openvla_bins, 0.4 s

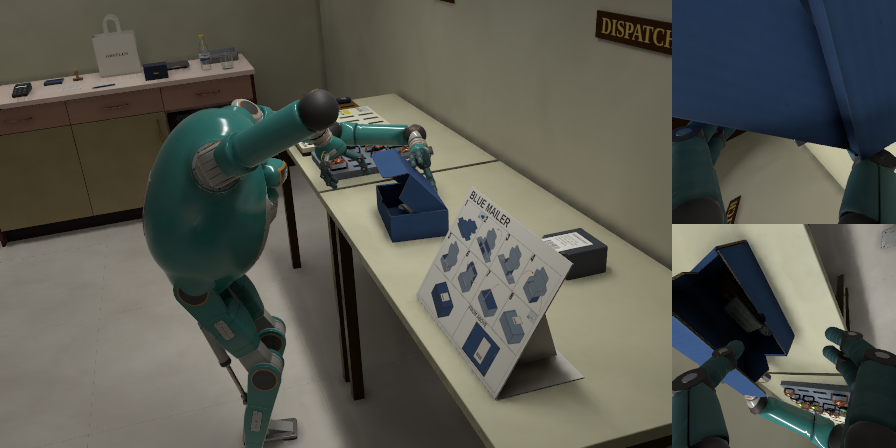R 39 -138 2004, 50 64 58, -86 28 43, 90, tips 0 -54 146, 12 53 147, -12 52 147. L 275 -143 2112, 5 64 -76, 49 65 58, 111, tips 0 65 146, 12 -63 147, -12 -63 147. Base. Camera 879, -9 -91 -41

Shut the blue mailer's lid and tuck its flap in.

131 120 131 114 122 109 159 128 135 128 128 121 128 128 123 128 128 128 128 128 128 128 224 128 128 128 128 128 128 128 128 128 128 128 128
